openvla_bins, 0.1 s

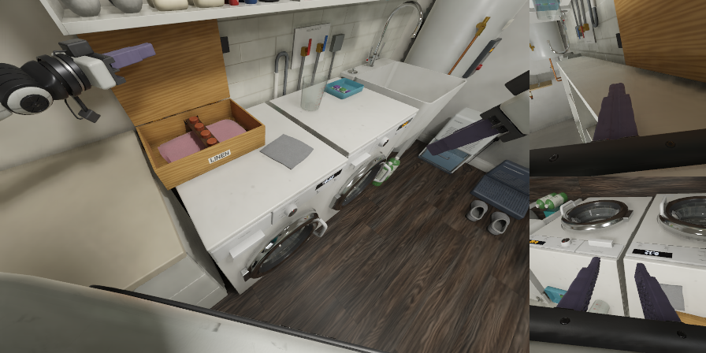R 371 -71 353, 9 19 98, -89 45 -1, 52. L -295 -318 444, 46 -67 58, -89 -36 30, 0. Base. Camera 481, 0 -65 -76

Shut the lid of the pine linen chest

128 128 128 128 128 128 104 128 128 128 128 128 128 1 128 128 138
